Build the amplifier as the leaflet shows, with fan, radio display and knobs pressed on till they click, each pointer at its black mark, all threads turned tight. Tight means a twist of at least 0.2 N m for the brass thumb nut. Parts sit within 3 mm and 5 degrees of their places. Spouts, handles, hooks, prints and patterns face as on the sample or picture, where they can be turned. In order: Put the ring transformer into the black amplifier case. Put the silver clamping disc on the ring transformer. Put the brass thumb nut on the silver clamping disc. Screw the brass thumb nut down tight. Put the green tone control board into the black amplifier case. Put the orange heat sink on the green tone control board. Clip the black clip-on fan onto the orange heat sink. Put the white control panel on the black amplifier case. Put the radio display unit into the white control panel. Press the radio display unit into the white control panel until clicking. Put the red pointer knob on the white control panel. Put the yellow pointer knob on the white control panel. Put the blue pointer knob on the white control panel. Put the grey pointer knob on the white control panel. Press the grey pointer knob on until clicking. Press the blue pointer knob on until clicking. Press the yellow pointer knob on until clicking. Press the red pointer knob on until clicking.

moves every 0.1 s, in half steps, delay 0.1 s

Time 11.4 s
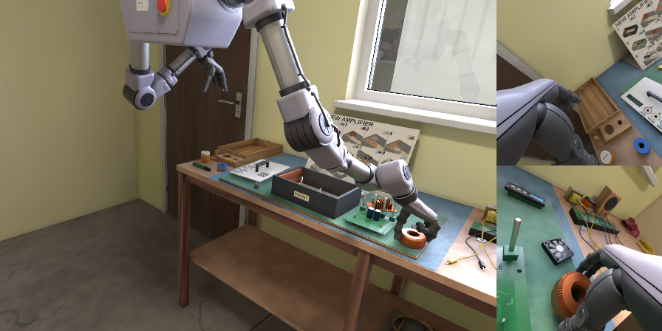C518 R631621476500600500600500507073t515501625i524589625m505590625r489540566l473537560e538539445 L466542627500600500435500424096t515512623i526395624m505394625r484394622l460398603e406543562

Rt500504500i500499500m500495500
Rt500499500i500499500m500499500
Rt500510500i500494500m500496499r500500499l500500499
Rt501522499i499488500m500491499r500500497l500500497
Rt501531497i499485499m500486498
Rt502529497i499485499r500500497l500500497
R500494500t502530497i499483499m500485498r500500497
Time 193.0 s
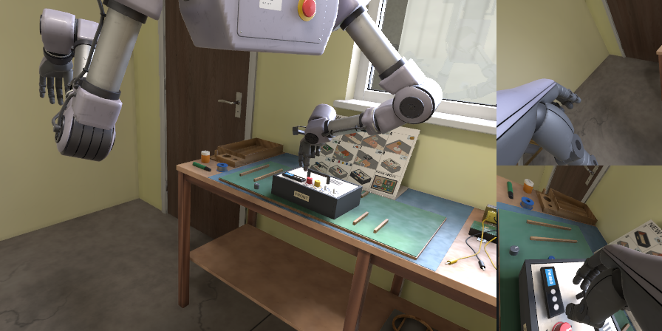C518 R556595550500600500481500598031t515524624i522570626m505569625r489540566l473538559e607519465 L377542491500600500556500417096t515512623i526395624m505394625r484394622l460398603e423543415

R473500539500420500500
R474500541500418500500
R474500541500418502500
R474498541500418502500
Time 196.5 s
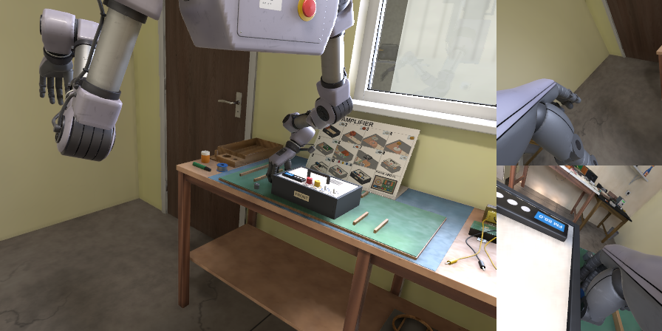C518 R539623576500600500410500456020t515529624i522563626m505564626r489540566l473538559e569536521 L377542491500600500556500417096t515512623i526395624m505394625r484394622l460398603e423543415

Rt500504500i499494500m500494500
Rt500499500i499494500m500497500
Rt500504499i500498499m500498499
Rt501510497i500497498m500497498r500500498l500500498
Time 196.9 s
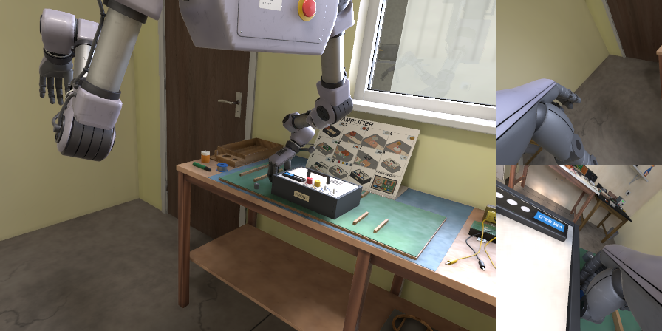C518 R539623576500600500410500456016t515528625i521558626m505560626r489540566l473538559e569536521 L377542491500600500556500417096t515512623i526395624m505394625r484394622l460398603e423543415

Rt502516495i500495497m500495497r500500497
Rt502514496r500500497l500500497
R498488502i499493498m500494497r500500497
R498472502500504500500t501512497r500500497l500500498
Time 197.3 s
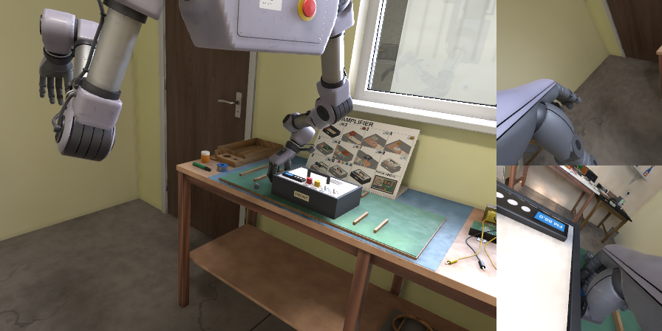C518 R539623576500600500410500456013t515531624i522560625m505560625r489540562l473538556e570536520 L377542491500600500556500417096t515512623i526395624m505394625r484394622l460398603e423543415

R499454504500520500500r500500497l500500498
R499444504500538500500
R495450505500556500500m500494498r500501497l500501498
R491466505500568502500
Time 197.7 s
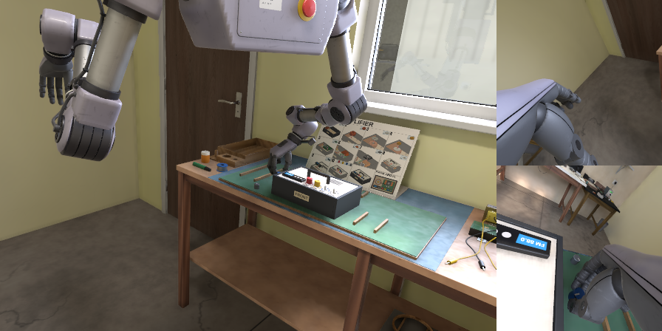C518 R538613577501600500402501479013t515531624i522559625m505560625r488541559l473538554e582534514 L377542491500600500556500417096t515512623i526395624m505394625r484394622l460398603e423543415

R491484507500574502500r500501498l500501498
R493494507500576500500
R493500509502576500500r500501499l500501498
R491502509502576500500
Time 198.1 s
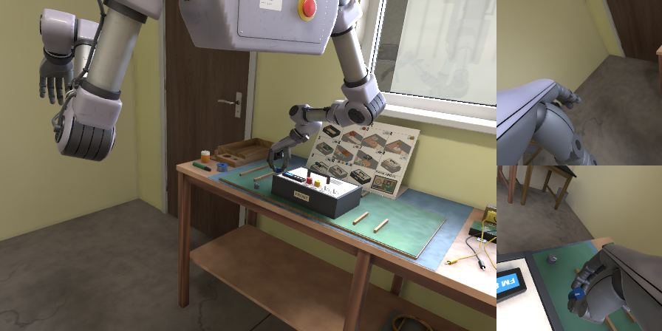C518 R537610578501600499405501531013t515531624i522559625m505560625r488542557l472539552e589533504 L377542491500600500556500417096t515512623i526395624m505394625r484394622l460398603e423543415

R491502509502578500500
R491502509502576500500
R491502509502576500500
R493502509502576498500
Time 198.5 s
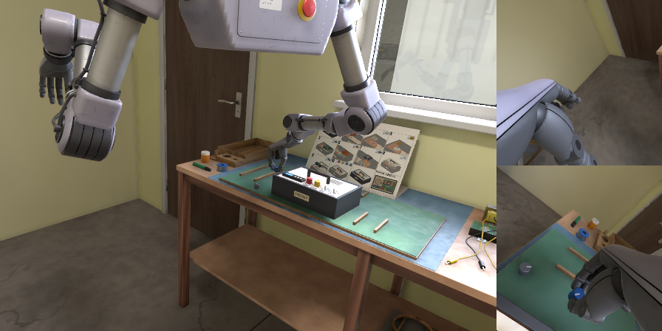C518 R535610580499600499435500576013t515531624i522559625m505560625r488542556l472540551e584538492 L377542491500600500556500417096t515512623i526395624m505394625r484394622l460398603e423543415

R493502509500576498500
R491504509500576498500
R491510509500576498500
R491518509502574498500
